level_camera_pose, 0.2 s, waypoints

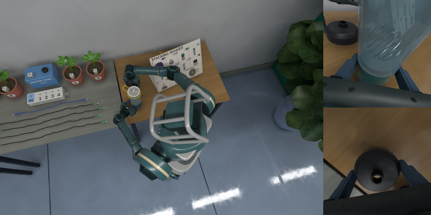R -187 1337 734, -1 100 1, 97 1 -22, 91. L -153 1329 581, 51 36 78, 84 -1 -54, 73. Base. Camera 2194, 3 93 38, 100 -3 0
R453834433499600501597501478091 L462832395551536578584499446073 B500500500

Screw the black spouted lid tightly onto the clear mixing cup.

R456820432500600500600500505082 L462832395551536578584499446065
